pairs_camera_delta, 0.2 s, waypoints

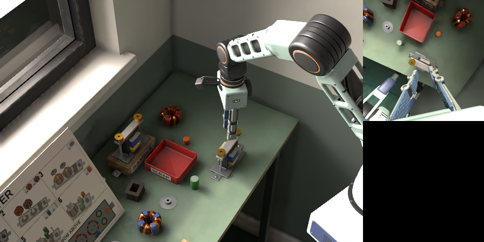R 136 19 1648, 3 69 73, -17 -71 68, 34. Camera 2120, -3 -69 -72

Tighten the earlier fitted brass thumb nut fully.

position x=-7 y=+9 z=-6 rotation rx=-0.4 ry=-10.7 rz=-11.2
